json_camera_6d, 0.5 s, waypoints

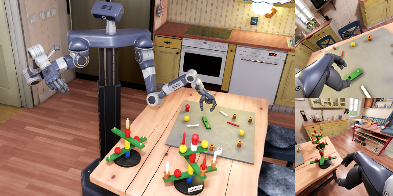R -422 -53 1576, 52 68 52, 25 46 -85, 46, tips 15 16 125, 23 77 126, 6 78 126, -10 40 66, -21 39 59. L 373 69 1915, -4 93 36, -100 -4 -1, 40, tips 15 -19 124, 24 -74 125, 6 -75 125, -10 -40 66, -22 -39 60. Base. Camera 1063, 4 -89 -46
{"right": {"position": [-0.422, -0.053, 1.576], "rotation": [0.815, -0.576, -0.069, 0.251, 0.458, -0.853], "gripper": 0.046, "thumb": [0.015, 0.016, 0.125], "index": [0.023, 0.077, 0.126], "middle": [0.006, 0.078, 0.126], "ring": [-0.010, 0.040, 0.066], "little": [-0.021, 0.039, 0.059]}, "left": {"position": [0.373, 0.069, 1.915], "rotation": [-0.008, 0.356, -0.935, -0.999, -0.038, -0.006], "gripper": 0.040, "thumb": [0.015, -0.019, 0.124], "index": [0.024, -0.074, 0.125], "middle": [0.006, -0.075, 0.125], "ring": [-0.010, -0.040, 0.066], "little": [-0.022, -0.039, 0.060]}, "base": [0.000, 0.000, 0.000]}

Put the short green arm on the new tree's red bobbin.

{"right": {"position": [-0.422, -0.053, 1.576], "rotation": [0.815, -0.576, -0.069, 0.251, 0.458, -0.853], "gripper": 0.046, "thumb": [0.015, 0.016, 0.125], "index": [0.023, 0.077, 0.126], "middle": [0.006, 0.077, 0.126], "ring": [-0.010, 0.041, 0.065], "little": [-0.021, 0.040, 0.059]}, "left": {"position": [0.369, 0.104, 1.979], "rotation": [0.073, 0.388, -0.919, -0.997, -0.006, -0.082], "gripper": 0.040, "thumb": [0.015, -0.019, 0.124], "index": [0.024, -0.074, 0.125], "middle": [0.006, -0.075, 0.125], "ring": [-0.010, -0.040, 0.065], "little": [-0.021, -0.039, 0.059]}, "base": [0.000, 0.000, 0.000]}
